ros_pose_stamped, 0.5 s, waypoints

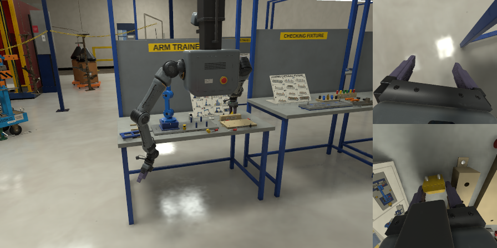R 621 -466 796, 0 -1 -100, -98 -19 0, 52. L 133 465 519, -8 46 -88, 87 -40 -28, 94. Base. Camera -1515 557 1456, 92 -24 -31, -26 -97 -2
right_pose: {position: {x: 0.6212, y: -0.4657, z: 0.7960}, orientation: {x: 0.770, y: -0.638, z: 0.004, w: 0.003}}
right_gripper: {position: 0.0525}
left_pose: {position: {x: 0.1334, y: 0.4652, z: 0.5188}, orientation: {x: -0.831, y: -0.501, z: -0.089, w: 0.224}}
left_gripper: {position: 0.0940}
base: {forward: 0.0000, left: 0.0000, turn_left: 0.000}

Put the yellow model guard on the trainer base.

right_pose: {position: {x: 0.6208, y: -0.4665, z: 0.7878}, orientation: {x: 0.767, y: -0.641, z: 0.005, w: 0.003}}
right_gripper: {position: 0.0125}
left_pose: {position: {x: 0.1333, y: 0.4650, z: 0.5190}, orientation: {x: -0.831, y: -0.501, z: -0.089, w: 0.224}}
base: {forward: 0.0000, left: -0.0001, turn_left: 0.000}
